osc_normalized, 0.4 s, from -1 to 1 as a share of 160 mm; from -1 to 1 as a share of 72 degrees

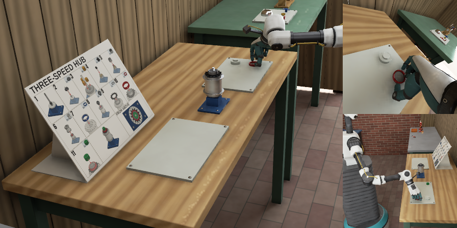R 427 -631 10, 17 1 -98, 9 -100 0, 30, tips 16 16 107, 16 78 107, 6 43 74, -10 40 66, -21 39 60. Base. Camera 751 1228 735, 2 -89 -45, -100 1 -6

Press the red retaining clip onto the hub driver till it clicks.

[0.002, 0.000, -0.007, 0.000, 0.000, 0.000, 0.53, 0.007, 0.033, -0.004, 0.006, -0.029, 0.000, 0.000, 0.000, 0.000, 0.000, 0.000, 0.000, 0.000, 0.000, 0.000, 0.000, 0.000, 0.000]
